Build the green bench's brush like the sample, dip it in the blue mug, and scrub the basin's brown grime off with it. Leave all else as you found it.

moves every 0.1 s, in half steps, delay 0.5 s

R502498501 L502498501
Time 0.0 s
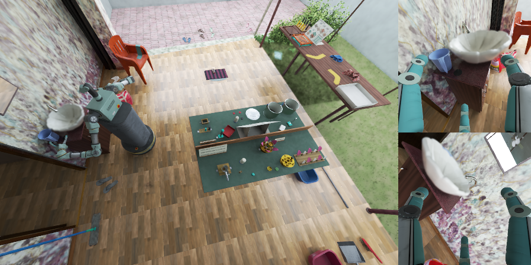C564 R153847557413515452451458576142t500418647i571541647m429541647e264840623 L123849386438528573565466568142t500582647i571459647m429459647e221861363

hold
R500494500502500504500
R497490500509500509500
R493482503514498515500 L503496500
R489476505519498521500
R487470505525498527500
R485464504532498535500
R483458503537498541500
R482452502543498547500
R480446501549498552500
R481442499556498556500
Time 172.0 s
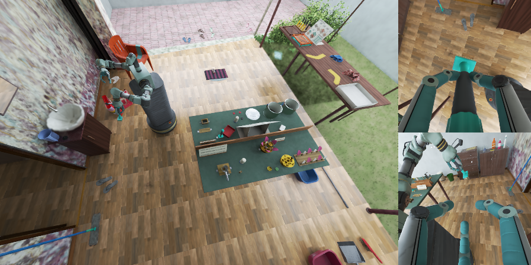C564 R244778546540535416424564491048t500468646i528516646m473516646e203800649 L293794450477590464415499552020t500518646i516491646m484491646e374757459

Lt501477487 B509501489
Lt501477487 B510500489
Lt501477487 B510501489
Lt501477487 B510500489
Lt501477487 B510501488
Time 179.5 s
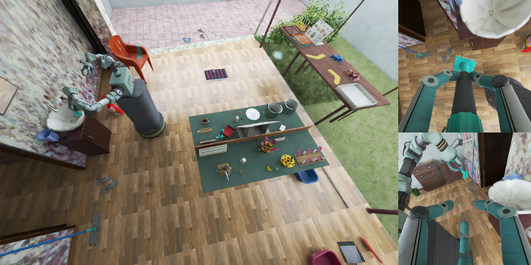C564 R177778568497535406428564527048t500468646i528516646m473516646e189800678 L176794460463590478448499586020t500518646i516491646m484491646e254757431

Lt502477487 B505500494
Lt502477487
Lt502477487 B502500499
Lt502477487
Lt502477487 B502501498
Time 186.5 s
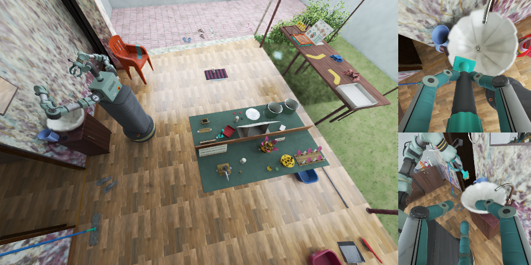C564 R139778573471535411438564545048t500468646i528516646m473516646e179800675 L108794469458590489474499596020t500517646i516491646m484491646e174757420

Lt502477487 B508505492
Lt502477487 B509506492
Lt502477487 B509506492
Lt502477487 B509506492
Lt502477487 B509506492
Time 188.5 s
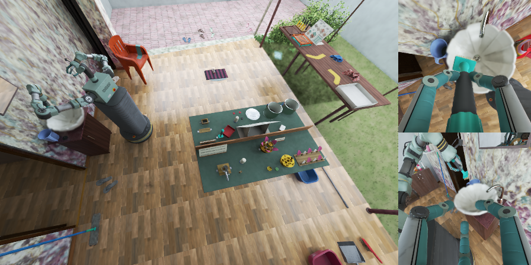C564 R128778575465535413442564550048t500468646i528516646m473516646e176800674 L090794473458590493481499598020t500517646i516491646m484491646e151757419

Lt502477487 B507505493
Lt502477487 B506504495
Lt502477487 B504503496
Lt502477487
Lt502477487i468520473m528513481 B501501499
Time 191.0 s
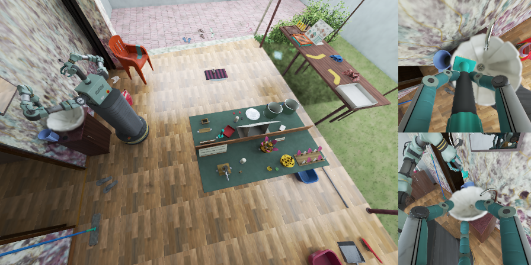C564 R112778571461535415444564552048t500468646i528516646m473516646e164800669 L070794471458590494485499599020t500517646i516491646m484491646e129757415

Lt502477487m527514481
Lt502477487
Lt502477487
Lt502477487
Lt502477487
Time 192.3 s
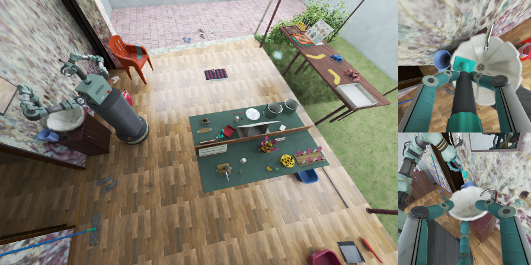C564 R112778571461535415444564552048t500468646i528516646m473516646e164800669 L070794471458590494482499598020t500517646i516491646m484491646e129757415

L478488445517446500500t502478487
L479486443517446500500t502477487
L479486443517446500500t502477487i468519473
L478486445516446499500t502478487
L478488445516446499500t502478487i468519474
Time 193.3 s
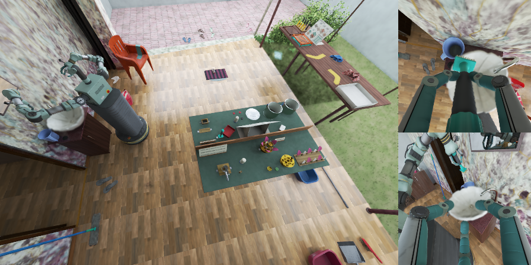C564 R112778571461535415444564552048t500468646i528516646m473516646e165800669 L060790448468594488419479555020t500517646i516491646m484491646e129761413

L479488443516446499500t502478487
L478488445516446499500t502478487
L478486448516448499500t502478487
L482488453514452500500t502478487
L487490464512462501500t502478487i469520474
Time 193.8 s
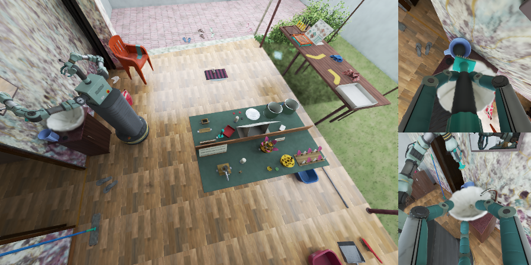C564 R112778571461535415444564552048t500468646i528516646m473516646e165800669 L054789435474596488404475514020t500517646i516491646m484491646e128761414

L493492475507474500500t502478487
L498492489t502478487
Lt502478487
Lt502478487
L504496501499500502500t502478487
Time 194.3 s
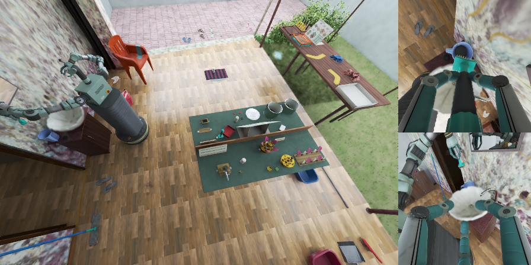C564 R112778571461535415444564552048t500468646i528516646m473516646e165800669 L049787423479597491406477474020t500517646i516491646m484491646e125759417

L504496501t502478487
Lt502478487
Lt502478487
Lt502478487
R503506502e498510499 L503502502t502478487e495504507
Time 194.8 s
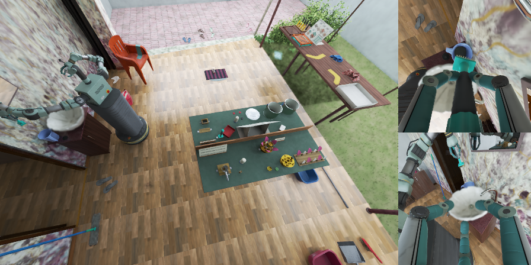C564 R112778571461535415444564552048t500468646i528516646m473516646e165800669 L048787422480598491408478469020t500517646i516491646m484491646e124759418

R503518502e498522499 L503514502t502478487e495516507
R503532502e497538498 L503530502t502478487e495532507
R504544501e497548498 L503542502t502478487e494544505
R504554501e498556499 L503552502t502478487e496554502
R504558501e502558501 L503556502t502478487e494556501
R503554502e500556500 L506552502t502478487e496554502
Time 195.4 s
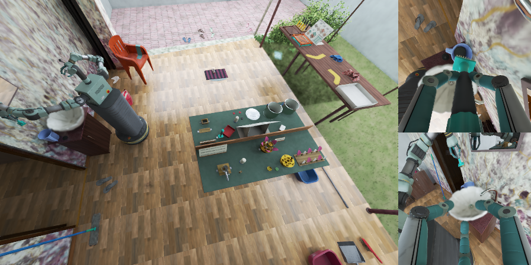C564 R112778571461535415444564552048t500468646i528516646m473516646e165800669 L048787422479597491408478468020t500517646i516491646m484491646e124759418

R503552502e498554499 L506550502t502478488e495552504
R503550502e497554498 L506546502t502478488e495552504
R503548502e497554498 L503546502t502478487e494550505
R502548501e497552498 L503546502t502478487e494548505
R503548500e498552499 L503546502t502478487e494548505
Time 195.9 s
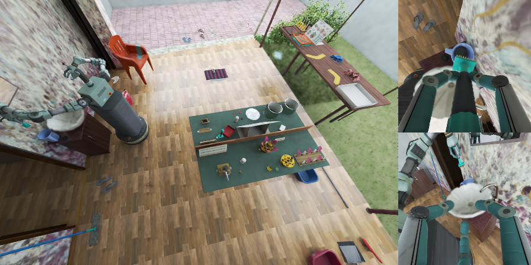C564 R112791571461535415444564552048t500468646i528516646m473516646e165813669 L048800422480597491408478469020t500517646i516491646m484491646e124772418

R504548501e498552499 L503546502t502478488e494550505
R504550501e498554499 L503546502t502478488e494550505
R503550502e498554499 L504548501t502478487e495552504
R503550502e498554499 L504548501t502478487e495550504
R503546502e498552499 L504544501t502478487e494548505
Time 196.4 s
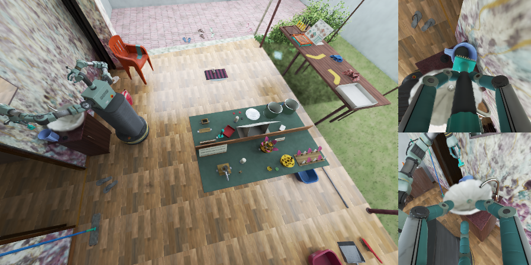C564 R112802571461535415444564552048t500468646i528516646m473516646e165822669 L048811422480597491408478468020t500517646i516491646m484491646e124781418

R503548502e498552499 L503546502t502478488e494550505
R502546501e497552498 L503542502t502478488e493548507
R502540501e494546498 L503536502t502478488e493544510
R503526500e494534498 L503524502t502478487e491534509
R504512501e497518498 L503510502t502478487e494516508
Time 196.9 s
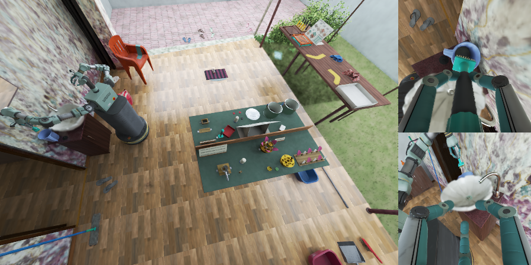C564 R112813571461535415444564552048t500468646i528516646m473516646e165834669 L049823422480597491408478468020t500517646i516491646m484491646e124793417

Lt502478487
Lt502478488
Lt502478488
Lt502478488
Lt502478488
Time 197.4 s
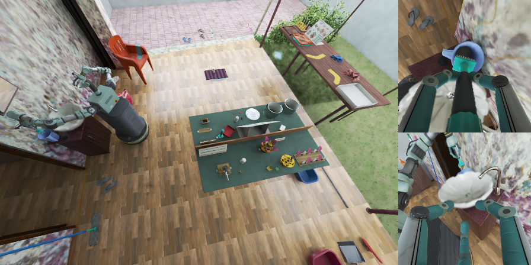C564 R112823571461535415444564552048t500468646i528516646m473516646e164845669 L048832422480597491408478468020t500518646i516491646m484491646e124804418

Lt502478488i468519474
L502500501501498498500t502478488
L489516502504490498500t502478487
L473538503509480494500t502478487
L458560504511472491500t502478488
L452576505512468489500t502478488
L462586502509474491500t502478488
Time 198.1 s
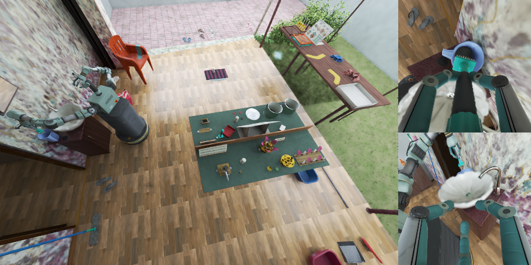C564 R112823571461535415444564552048t500468646i528516646m473516646e164845669 L048832422480597491408478468020t500518646i516491646m484491646e124804418

L477592501507484493500t502478488
L491594499503494495500t502478488
L497594498503498495500t502478488
L498590499503500495500t502478488
L497582500t502478488
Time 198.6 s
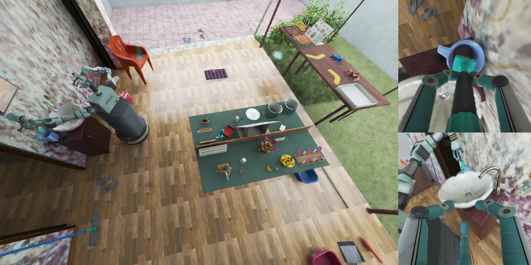C564 R112823571461535415444564552048t500468646i528516646m473516646e164845669 L042841422486599495412485454020t500517646i516491646m484491646e117807423

L499566502t502478488
L502550501501500498500t502478488
L503538502t502478488
L504532501500500500500t502478487m527513481
L503520502t502478487
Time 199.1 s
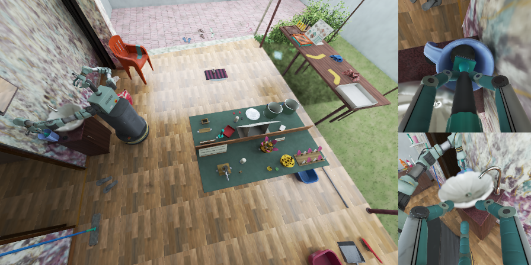C564 R112823571461535415444564552048t500468646i528516646m473516646e164845669 L038863422492600498415492447020t500518646i516491646m484491646e113817423

Lt502478487
Lt502478487i469520474
Lt502478487
Lt502478487
L503492500t502478488
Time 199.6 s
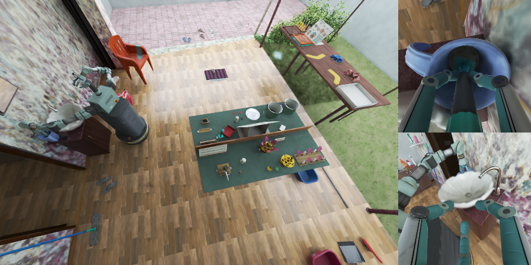C564 R112823571461535415444564552048t500468646i528516646m473516646e165845669 L038877422493600498415493447020t500518646i516491646m484491646e113824421

L503472500t502478488
L503450502t502478488
L503430502t502478488
L505422503499500502500t502478488
L506406502498500503500t502478488
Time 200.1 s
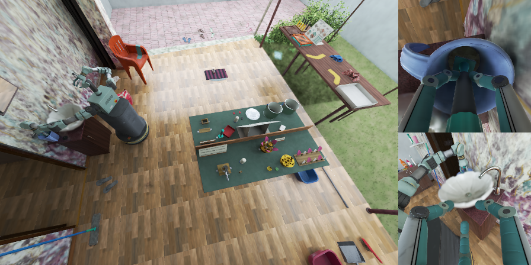C564 R112823571461535415444564552048t500468646i528516646m473516646e165845669 L038877422493600498415493447020t500518646i516491646m484491646e113824421

L508390506497500505500t502478488
L509378504497500505500t502478488
L511374505498500506500t502478488i469519475
L511374505498502506500t502478488
L516380509497508505500t502478487
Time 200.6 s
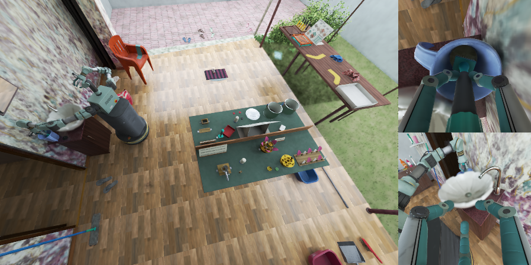C564 R112823571461535415444564552048t500468646i528516646m473516646e165845669 L038866422492600498415492447020t500518646i516491646m484491646e112818423

L526402518496524502500t502478487i468519474
L537430531496540499500t502478487
L545462537497552498500t502478488
L548484539498558496500t502478488i469519475
L547498538499558494500t502478488
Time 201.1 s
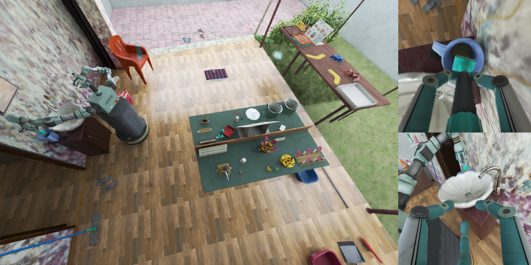C564 R112823571461535415444564552048t500468646i528516646m473516646e165845669 L039842422488599497416489448020t500518646i516491646m484491646e113806428

L546500539500558493500t502478488
L544500541500558493500t502478487i469519474
L546498542499558494500t502478488m527513482
L547498541497558493500t502478488
L546498539497556493500t502478488
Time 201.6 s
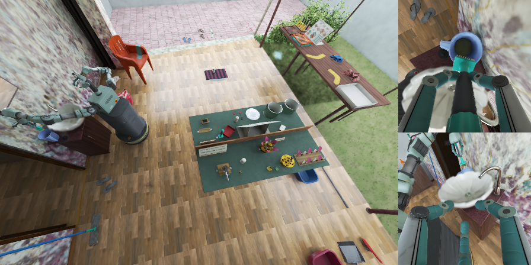C564 R112823571461535415444564552048t500468646i528516646m473516646e164845669 L046828428487599498404487475020t500517646i516491646m484491646e118798427

L546498539499556492500t502478488
L544500541500556493500t502478488
L544498538499556494500t502478488
L542498534499552494500t502478488
L534496529501542496500t502478487
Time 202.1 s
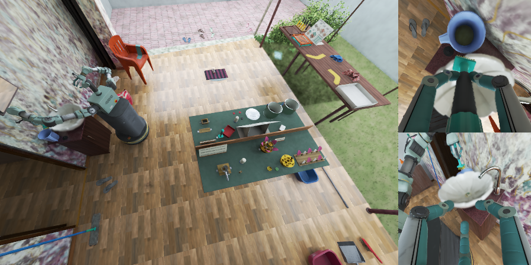C564 R112823571461535415444564552048t500468646i528516646m473516646e164845669 L057829438493600501403493524020t500517646i516491646m484491646e124798421

L527498521501530496500t502478487
Lt502478488
Lt502478488
L503496502t502478488
L503496502500500500500t502478488
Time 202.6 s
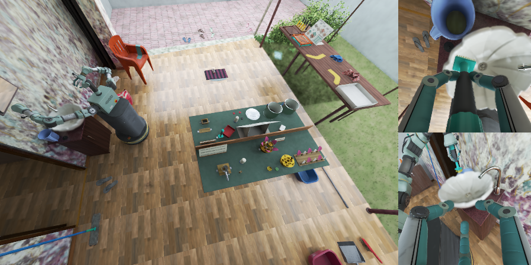C564 R112823571461535415444564552048t500468646i528516646m473516646e164845669 L066830446499600502421498562020t500517646i516491646m484491646e127797420

Lt502478488
Lt502478488
L502498504t502478488
L504514522494500501500t502478488
L508534545489500502500t502478488
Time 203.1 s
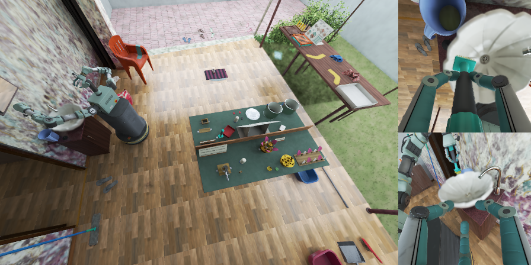C564 R112823571461535415444564552048t500468646i528516646m473516646e164845669 L068830448501600502428499569020t500517646i516491646m484491646e128797419

L511558571483502500500t502478488
L512572584480500501500t502478488
L512580594478500499500t502478488
L514580595477500501500t502478488
L515582594477502501500t502478488
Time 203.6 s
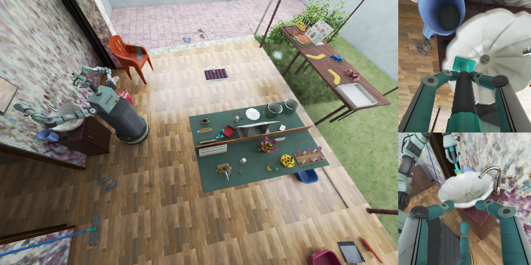C564 R112823571461535415444564552048t500468646i528516646m473516646e164845669 L068832450500600501428500569020t500517646i516491646m484491646e127797420

L513582585480500501500t502478488
L511584561486500500500t502478488i468520474
L506580533490500500500t502478488
L505566506t502478488
L503548492t502478488
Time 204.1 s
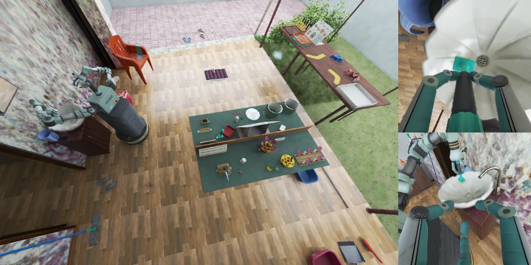C564 R112823571461535415444564552048t500468646i528516646m473516646e164845669 L070849468500599484428511569020t500518646i516491646m484491646e119801425

L502530490t502478488
L503520492t502478488
L502510497t502478488
Lt502478488
Lt502478488i469519475
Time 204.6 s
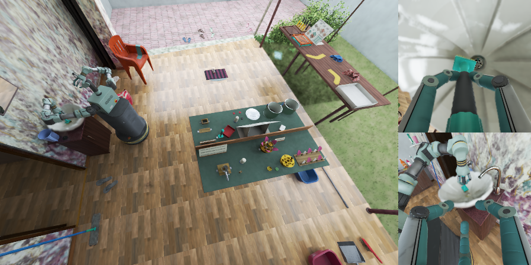C564 R112823571461535415444564552048t500468646i528516646m473516646e164845669 L072867478500597474428518567020t500518646i516491646m484491646e108807433

Lt502478488
Lt502478488
L502498497t502478488
L502494490488500499500t502478488
L503490482476500500500t502478488i468519474
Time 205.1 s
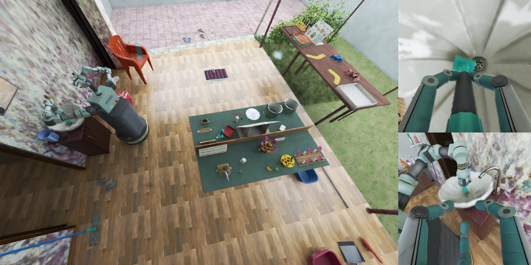C564 R112823572461535415444564552048t500468646i528516646m473516646e165845669 L072870477500597474428518567020t500517646i516491646m484491646e108810431

L504488481458500500500t502478488i467520473
L502486480452500498500t502478487i468520473
L494482474452498488500t502478488i469519475
L485478465459494481500t502478488
L487482474475494483500t502478488i468519474
Lt502478488
L501494496t502478488
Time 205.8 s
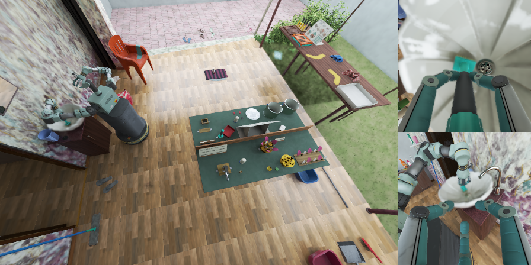C564 R112823571461535415444564552048t500468646i528516646m473516646e164845669 L072869474500591459428529564020t500518646i516491646m484491646e107806435

Lt502478488
Lt502478488
Lt502478488
L502498501497500500500t502478488
L497492493493500495500t502478488
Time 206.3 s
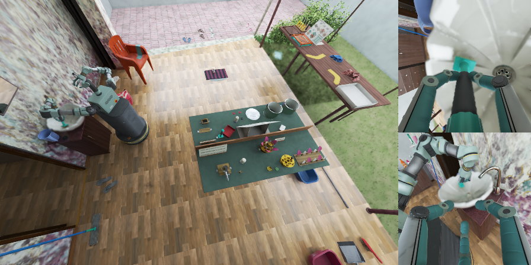C564 R112823572461535415444564552048t500468646i528516646m473516646e164845669 L070866468510580440431549553020t500518646i516491646m484491646e103799448

L493484478486498488500t502478488
L490472469483496486500t502478488
L494468467483496490500t502478487
L500470476485500497500t502478487i468520473
L503482485t502478488
Lt502477487
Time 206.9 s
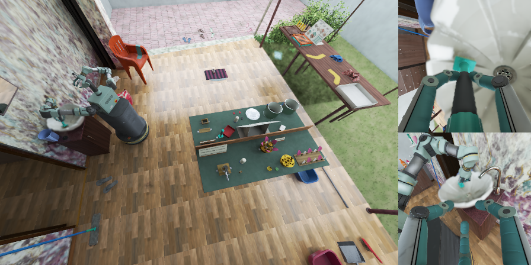C564 R112823571461535415444564552048t500468646i528516646m473516646e165845669 L070866468510579439431549553020t500518646i516491646m484491646e103798448

Lt502477487
Lt502477487
Lt502477487
L502506501503500500500t502477487
L502516511507500500500t502477487
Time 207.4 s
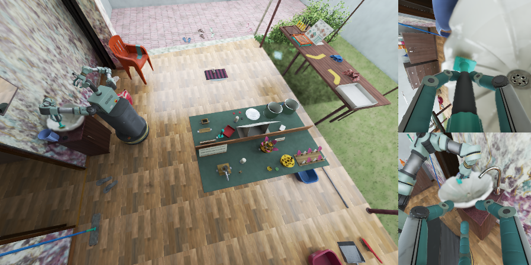C564 R113823572461535415444564552048t500468646i528516646m473516646e165845669 L069860462516571431434559546020t500518646i516491645m484491646e104793453

L505528523514500505500t502477487i469519475
L513532536521504515500t502477487
L522528542525506523500t502477487
L526522540528508527500t502477487
L518510523t502478487
L501496498500500500500t502478488
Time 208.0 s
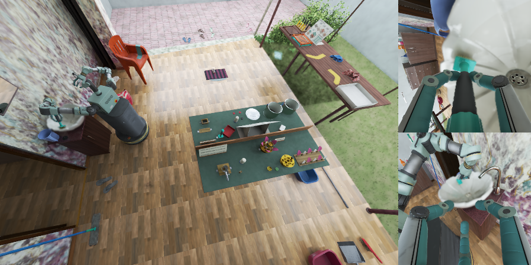C564 R112823571461535415444564552048t500468646i528516646m473516646e164845669 L069863464516573434434557548020t500518646i516491646m484491646e103795452

L486484475483494483500t502478488
L478474462474492474500t502477487i469519474
L483466458475494477500t502477487
L492462463476496485500t502477487i469519475
L501472478t502478487
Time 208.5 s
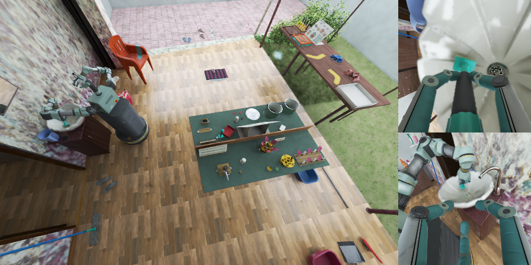C564 R113823571461535415444564552048t500468646i528516646m473516646e164845669 L072868471502584445429540558020t500518646i516491646m484491646e104800444

L503494500497500500500t502478488
L506516516511502505500t502477487
L511528530518504513500t502477487
L518526537524506522500t502477487
L524522542528508527500t502478488e506542443
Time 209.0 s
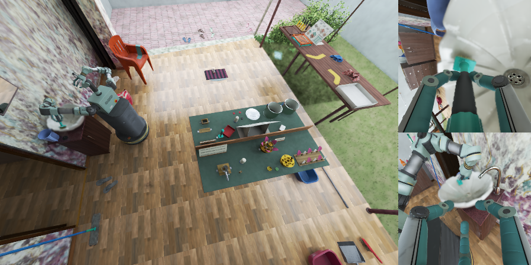C564 R112823572461535415444564552048t500468646i528516646m473516646e164845669 L069862463517572432434559546020t500518646i516491646m484491646e103795453

L524516539536506525500t502478488e511546432
L515512530546504515500t502477487
L505508523549500507500t502477487i469519474
L502508518545500502500t502478487
L500500517533500501500t502478488i469519475
